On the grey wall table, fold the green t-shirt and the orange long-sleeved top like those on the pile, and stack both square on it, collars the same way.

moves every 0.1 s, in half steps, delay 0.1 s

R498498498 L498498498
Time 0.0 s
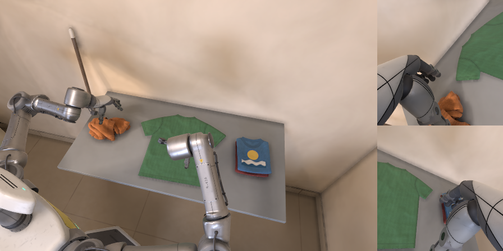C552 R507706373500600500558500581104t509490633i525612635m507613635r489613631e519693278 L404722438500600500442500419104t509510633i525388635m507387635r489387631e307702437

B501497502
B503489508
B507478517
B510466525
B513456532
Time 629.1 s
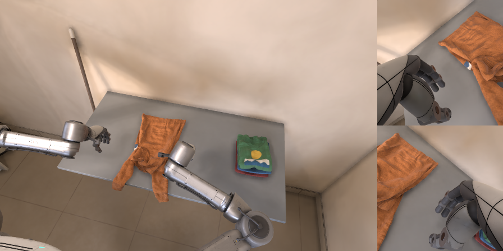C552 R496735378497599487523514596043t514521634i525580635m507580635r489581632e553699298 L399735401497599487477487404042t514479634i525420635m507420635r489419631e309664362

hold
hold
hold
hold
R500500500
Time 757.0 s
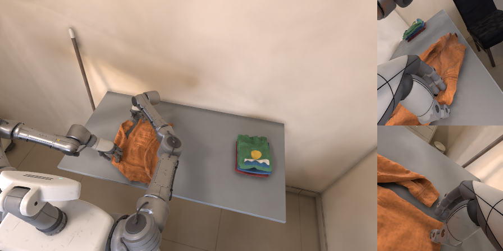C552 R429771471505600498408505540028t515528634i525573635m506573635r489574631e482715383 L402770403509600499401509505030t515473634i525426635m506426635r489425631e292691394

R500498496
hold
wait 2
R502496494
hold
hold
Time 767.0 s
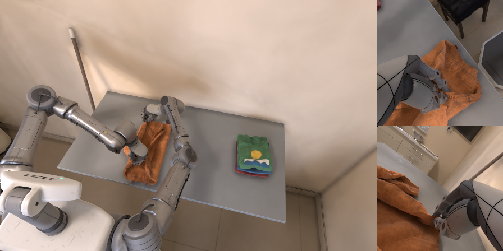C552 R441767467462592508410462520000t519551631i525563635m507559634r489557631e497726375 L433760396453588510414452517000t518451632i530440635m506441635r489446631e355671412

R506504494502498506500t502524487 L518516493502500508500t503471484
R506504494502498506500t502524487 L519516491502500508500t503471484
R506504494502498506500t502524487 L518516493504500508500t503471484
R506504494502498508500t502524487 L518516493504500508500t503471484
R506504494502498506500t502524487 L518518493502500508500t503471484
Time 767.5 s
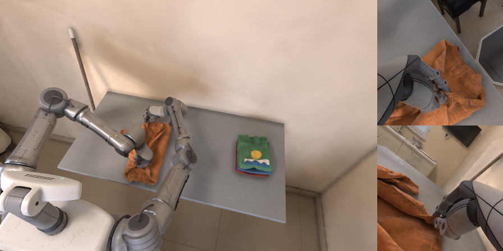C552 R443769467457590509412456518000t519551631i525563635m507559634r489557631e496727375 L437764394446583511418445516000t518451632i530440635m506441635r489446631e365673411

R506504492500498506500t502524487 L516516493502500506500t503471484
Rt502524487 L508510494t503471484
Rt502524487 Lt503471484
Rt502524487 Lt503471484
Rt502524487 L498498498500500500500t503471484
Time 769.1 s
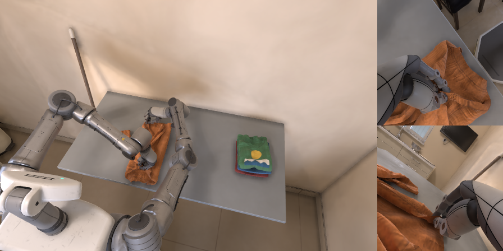C552 R444770466453588509414452517000t519551631i525563635m507559634r489557631e496728375 L441767394442581512421441515000t518451632i530440635m506441635r489446631e372675411

Rt502524487 L500500498498500492500t502478489i492516493m500508496r500498500
Rt502524487 L504502498497500484500t500493497i494508497m501504498r500496500
Rt502524487 L504502498495500480500t498509502i496499500m501496500r500492500e467514508
Rt502524487 L504504496495500478500t499508502i497501499m501499500r500495500
Rt502524487 L506504496495500478500t498511502i498497499m500495500r500493500
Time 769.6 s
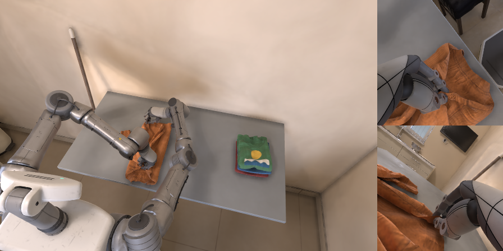C552 R444770466453588509414452517000t519551631i525563635m507559634r489557631e496728375 L442768393450586510416449516000t518453633i526439636m506440635r489442631e367677412

Rt502524487 L506504496495500478500t499506501i499498500m500499500r500498500
Rt502524487 L504502498495500478500t499505500i500495500m500496500r500495500
Rt502524487 L500500498495500478500t500501500i501499501m500499500r500498500
Rt502524487 L500498498497500480500t500503499i501496500m500495500r500495500
Rt502524487 L500498496497500480500t500501500i500499500m500498500r500499500
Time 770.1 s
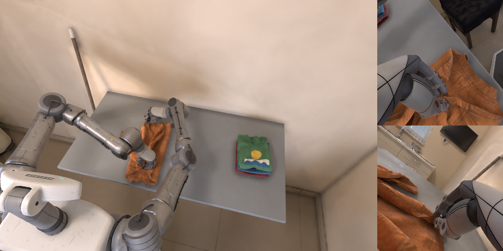C552 R444770466453588509414452517000t519551631i525563635m507559634r489557631e496728375 L444769393468595507407467518012t516464634i525436635m507436635r489435631e356683413

Rt502524487 L500498496495500478500t499504500i500495500m500495500r500496500
Rt502524487 L500500498495500478500t500501500i500498500m500499500r500499500
Rt502524487 L500500498495500480500t499504500i500495500m500496500r500495500
Rt502524487 L500500498495500480500t500501500i500499500m500499500r500499500
Rt502524487 L500498498495500480500t499504500i500496500m500496500r500496500
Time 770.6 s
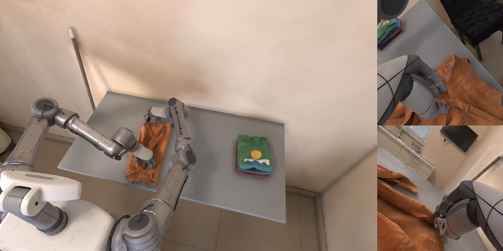C552 R444770466453588509414452517000t519551631i525563635m507559634r489557631e496728375 L445769393486599503403486519019t516467634i525432635m507432635r489431631e345690414

Rt502524487 L500496498497500480500t500501500i500499500m500499500r500499500
Rt502524487 L498496498497500482500t499504500i500495500m500495500r500495500
Rt502524487 L498496498495500482500t500501500i500499500m500499500r500499500
Rt502524487 L498496498495500482500t499504500i500496500m500496500r500496500
Rt502524487 L498494498497500482500t499504500i500496500m500496500r500496500
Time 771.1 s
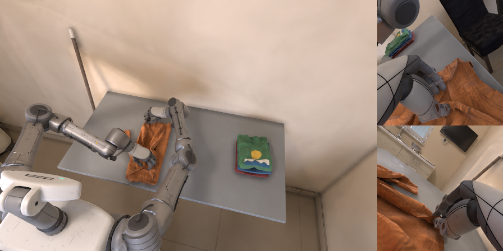C552 R444770466453588509414452517000t519551631i525563635m507559634r489557631e496728375 L446769392506600499402506519028t515471634i525427635m507427635r489427631e334700412

Rt502524487 L498478500499498488500
Rt502524487 L500456502
Rt502524487 L500444502500496500500
Rt502524487 L496444504500494500500e496452502
Rt502524487 L483458519500494500500
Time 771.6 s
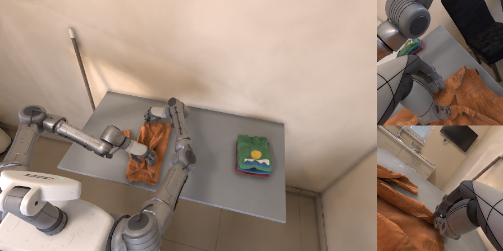C552 R444770466453588509414452517000t519551631i525563635m507559634r489557631e496728375 L446761393513599498402513518036t514475634i525423635m507423635r489422631e330698411

Rt502524487 L466474536500492502500r500501500
Rt502524487 L457484546500492504500
Rt502524487 L455486547500492504500t500499500i500501500m500501500
Rt502524487 L455486545500490504500
Rt502524487 L457484544502490504500
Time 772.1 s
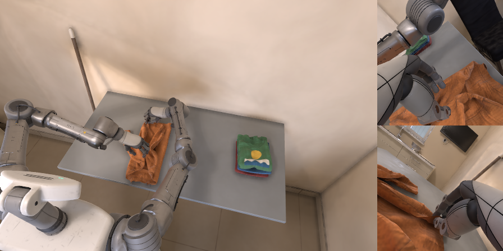C552 R444770467453588509414452517000t519551631i525563635m507559634r489557631e496728375 L438754403511599499401511511036t514475634i525423635m507423635r489423631e322687409

Rt502524487 L457484546502492504500
Rt502524487 L457486546500492504500m500501500r500501500
Rt502524487 L457486546500492504500
Rt502524487 L457484546502490504500t500499500i500501500
Rt502524487 L455484545502490504500
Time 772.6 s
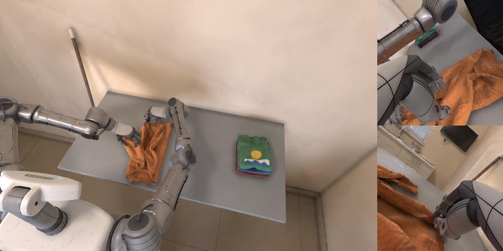C552 R444770467453588509414452517000t519551631i525563635m507559634r489557631e496728375 L425750417508600500400508502034t514474634i525424635m507425635r489424631e311679404

Rt502524487 L457486546500492504500m500501500r500501500e479476487
Rt502524487 L463498548500492502500i500501500
Rt502524487 L469512548500492502500t500499500
Rt502524487 L471522548500492500500t500496499i500501500
Rt502524487 L471522550502490500500t500499500r500501500
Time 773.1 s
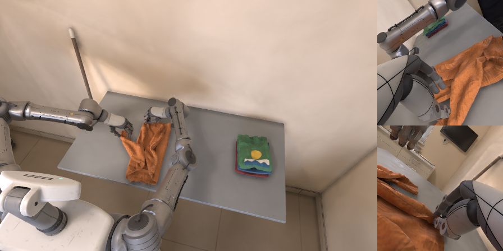C552 R444770466453588509414452517000t519551631i525563635m507559634r489557631e496728375 L415750428506600500400506495032t515473634i525426635m507426635r489425631e307676402

Rt502524487 L469522550502490500500t500497499i500501500
Rt502524487 L469522550502492500500t500494499i500503500m500502500r500501500
Rt502524487 L471520550502492500500t500501500i500499500m500499500
Rt502524487 L473520547500492502500t500497500i500502500m500501500
Rt502524487 L482512531t499503501i500499500
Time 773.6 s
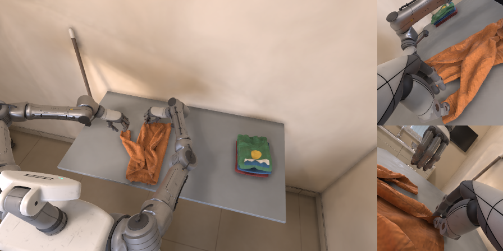C552 R444770466453588509414452517000t519551631i525563635m507559634r489557631e496728375 L407756442507600501401507487025t516468633i525428635m507427635r489426631e304681401

Rt502524487 L493504510502498500500
Rt502524487 L500498498
Rt502524487
Rt502524487
Rt502524487 Li500501500
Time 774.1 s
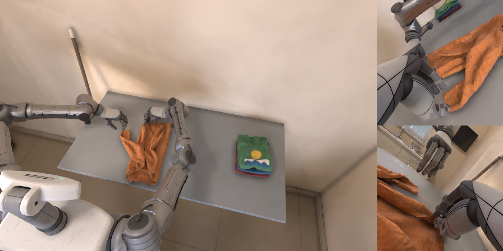C552 R444770466453588509414452517000t519551631i525563635m507559634r489557631e496728375 L405758447506600502401507485028t515471634i525427635m507427635r489426631e304682401

Rt502524487 L504498496
Rt502524487
Rt502524487
Rt502524487 L502498496
Rt502524487
Rt502524487
Rt502524487
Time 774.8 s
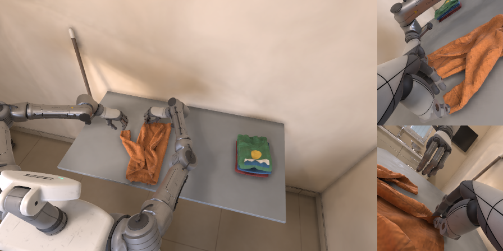C552 R444770467453588509414452517000t519551631i525563635m507559634r489557631e496728375 L405758446506600502401507485028t515471634i525428635m507427635r489426631e304682401

Rt502524487
Rt502524487
Rt502524487
Rt502524487
Rt502524487
Rt502524487
Rt502524487
Rt502524487
Rt502524487
Rt502524487
Rt502524487
Rt502524487
Rt502524487
Rt502524487
Rt502524487
Rt502524487
Rt502524487
Rt502524487
Rt502524487
Rt502524487
Rt502524487
Rt502524487
Rt502524487
Rt502524487
Rt502524487
Rt502524487
Rt502524487
Rt502524487
Rt502524487 L502502498
Rt502524487 L502512500500502500500
Rt502524487 L502522504e516510509
Rt502524487 L504526504500502500500e517518511
Rt502524487 L504526504500504500500e517522511
Rt502524487 L504526504
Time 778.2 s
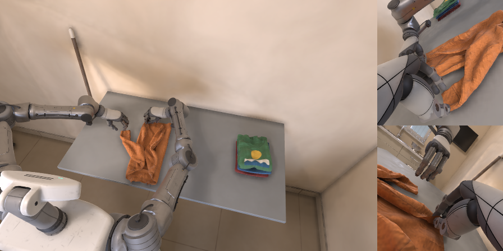C552 R444770467453588509414452517000t519551631i525563635m507559634r489557631e496728375 L406762448507600501401507486028t515471634i525428635m507427635r489426631e306684402

Rt502524487 L502526504
Rt502524487 L502524500
Rt502524487 L502524500
Rt502524487 L502522500
Rt502524487 L500518498
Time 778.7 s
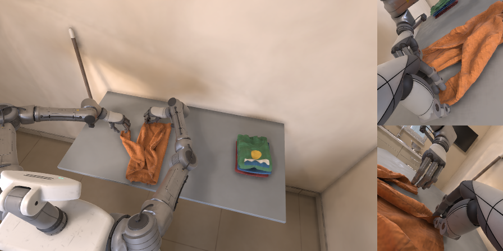C552 R444770467453588509414452517000t519551631i525563635m507559634r489557631e496728375 L406769449507600501401507488028t515471634i525428635m507427635r489426631e308689404

Rt502524487 L500510496
Rt502524487
Rt502524487 L502498496500502500500
Rt502524487
Rt502524487
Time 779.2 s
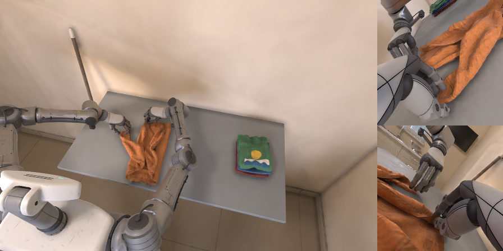C552 R444770466453588509414452517000t519551631i525563635m507559634r489557631e496728375 L406772449507600501401507488028t515471634i525428635m507427635r489426631e308691404

Rt502524487 L500496498
Rt502524487
Rt502524487 L500498498
Rt502524487 L502502496
Rt502524487 L502502496
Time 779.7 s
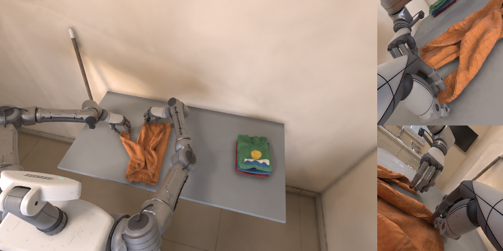C552 R444770467453588509414452517000t519551631i525563635m507559634r489557631e496728375 L406772449507600501401507489028t515471634i525428635m507427635r489426631e308690404

Rt502524487
Rt502524487 L500502498
Rt502524487
Rt502524487 L500504498
Rt502524487 Lt500501500
Rt502524487
Rt502524487
Rt502524487
Rt502524487
Rt502524487
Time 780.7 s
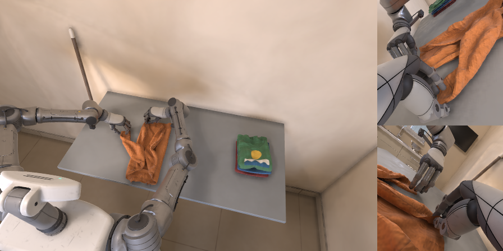C552 R444770466453588509414452517000t519551631i525563635m507559634r489557631e496728375 L406772449506600501401507488028t515471634i525428635m507427635r489426631e309691404

Rt502524487
Rt502524487 Lt500502500
Rt502524487
Rt502524487
Rt502524487
Rt502524487
Rt502524487
Rt502524487 Lt500502501
Rt502524487 Lt500501501i500501500m500501500r500501500
Rt502524487 L502504498t499500500m500500501r500503500
Rt502524487 Lt501492498i500505499m500502499r500506500
Rt502524487 L502504498t501483496i499509498m500505499r500506500
Rt502524487 Lt502482495i499509497m500505498
Rt502524487 L502500496t501480493i499511496m500506498
Rt502524487 L502498496t500489496i499507498m500505499r500502500
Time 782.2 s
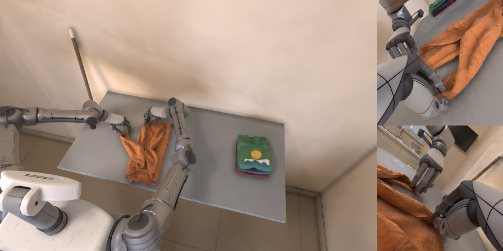C552 R444770467453588509414452517000t519551631i525563635m507559634r489557631e496728375 L407773449507600501401507489005t518456630i524437633m507432634r489433631e309691404

Rt502524487 L502500496t499497499i500503500m500503500r500502500
Rt502524487 L502504498t498500501i500502501m500501501r500503500
Rt502524487 L500506498t498503502i500501501r500503500
R500498496t502524487 Lt498504502i500499501m500499501r500503500
Rt502524487 Lt498505502r500503500
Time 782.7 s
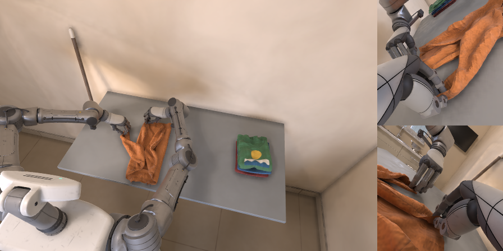C552 R444770466453588509414452517000t519551631i525563635m507559634r489557631e496728375 L407773449507600501401507489002t518456631i524440633m506436633r489437631e309692404

Rt502524487 Lm500499501
Rt502524487 Lt499505502i501497502r499500500
Rt502524487 L500506498t498507503i501495502m500498502r500497500
Rt502524487 Lt498508503i501494502r500494500
Rt502524487 L502508498t499506502i501496501m500499501r500497500
Rt502524487 L502506498t499507502i500497501
Rt502524487 Lt499505502i500499501m500500501r500501500
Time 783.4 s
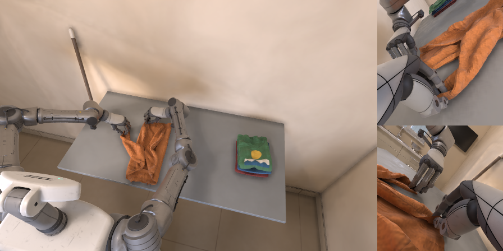C552 R444770466453588509414452517000t519551631i525563635m507559634r489557631e496728375 L407773449507600501401507488006t517458633i525436635m506435635r489434631e309692404

Rt502524487 L500506498t499502500r500504500
Rt502524487 L500506498t500495499i500504499m500502500r500505500
Rt502524487 Lt501488496i499507497m500504498r500505500
Rt502524487 Lt501486495i499508497
Rt502524487 L500504496t501485494i499508497m500504499
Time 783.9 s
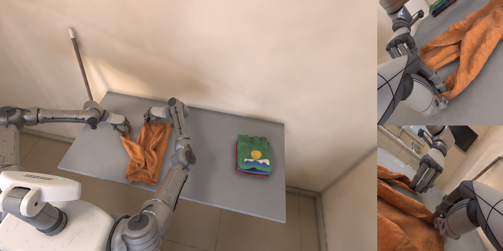C552 R444770466453588509414452517000t519551631i525563635m507559634r489557631e495728375 L408773449507600501401507488001t518455632i524439634m506437634r489439631e310692405

Rt502524487 L500504496t501483493i498510497m500504499
Rt502524487 L502504496t502475488i498515494m500506498
Rt502524487 Lt503474486i497516493m499507497r500501500
Rt502524487 L502504498t503472486i497517493m499507497
Rt502524487 L502504496t503473486r500502500
Rt502524487 L502504498t503473485i498518492
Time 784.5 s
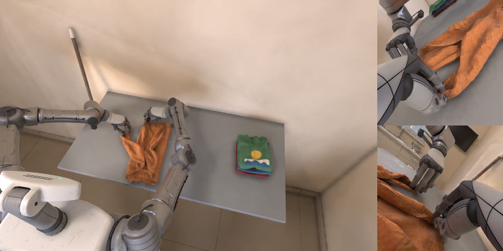C552 R444770466453588509414452517000t519551631i525563635m507559634r489557631e496728375 L408773449507600501401507488000t518453632i523439635m506442633r489442631e310692405

Rt502524487 Lt503472485i498519492m500506497
Rt502524487 Lt503472485r500501500
Rt502524487 L502506496t503472486
Rt502524487 Lt503472486
Rt502524487 Lt503472485
Rt502524487 Lt503472485i498520491m500507497
Rt502524487 Lt503472485
Rt502524487 Lt503472485
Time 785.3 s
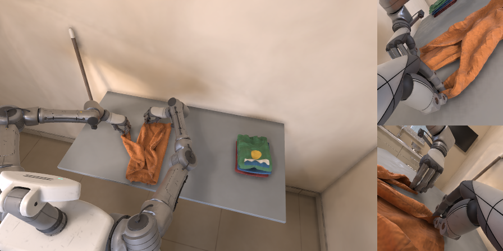C552 R444770466453588509414452517000t519551631i525563635m507559634r489557631e496728375 L408773449507600501401507488000t518452632i522438635m506442633r489443631e310692405

Rt502524487 Lt503472485
Rt502524487 Lt503472485
Rt502524487 Lt503472485
R502498496498500492500t501519491i497482493m499493497r500501500 Lt503472485
R506498496497500484500t499504499i498490497m500498499r500503500 Lt503472485
R506498496495500480500t498489503i499499500m500504501r500507500 Lt503472485
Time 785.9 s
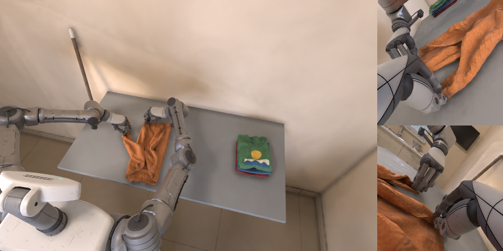C552 R444770466456590508412456517000t519551631i525563636m506559634r489557631e496727375 L408773449507600501401507489000t518452632i518438635m506443633r489443631e310692405

R506498494495500478500t498488504m500503501r500505500 Lt503472485
R508498494497500478500t497484503i500502499m500506501r500506500 Lt503472485
R508498496497500478500t499493502i500501500m500502501r500501500e497476510 Lt503472485
R506498496495500480500t499495500i500504500m500504500r500504500e491474512 Lt503472485
R504498496495500480500t500501500i500501501m500501500r500501500 Lt503472485
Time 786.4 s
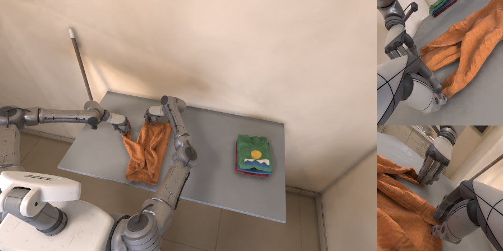C552 R447770466475597505405474518012t516536635i525564635m506564636r489564631e497724376 L408773449507600501401507489000t518452632i518438635m506443633r489443631e310692405

R502500496495500480500t500497499i500504500m500504499r500505500 Lt503472485
R502498498497500480500t500500499i500501500m500501500r500501500 Lt503472485
R502498496497500480500t499496500i500504500m500503500r500504500 Lt503472485
R502498496497500480500t499494500i500506500m500506500r500506500 Lt503472485
R500498496495500480500t499493500i500507500r500507500 L498504498t503472485
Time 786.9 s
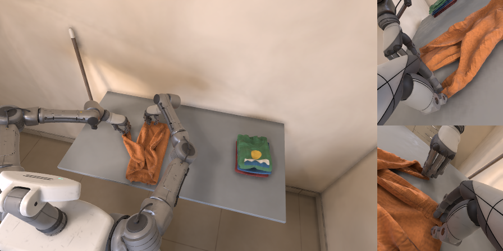C552 R448771465493600501402493519018t516533634i525568636m506568635r489568631e496719378 L408773449507600501401507489000t518452632i519438635m506443633r489443631e310692405

R498498498495500482500m500505500 L498502498t503472485
R498500498497500484500 L500500498t503472485
R498498496497500484500 L500498496t503472485
R498498496497500482500 L500496496t503472485
R498496496497500482500 L500494496t503472485
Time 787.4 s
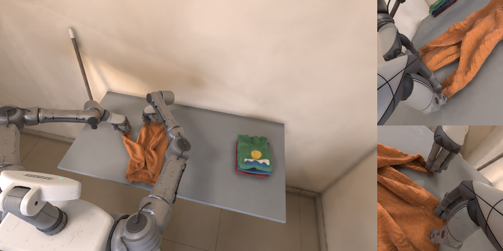C552 R449771465509600497402509519030t515528634i525574636m506574635r489575631e492715380 L408773449507600501401507489000t518452632i518438635m506443633r489443631e310692405

R500478494499502490500 L502486498500500504500t503472485
R504458494502504500500 L504478498t503472485
R508444494504504506500e522476499 L508472498500502506500t503472485
R509442490502504508500 L506472498500502506500t503472485
R523452481502510508500 L508474500500502506500t503472485
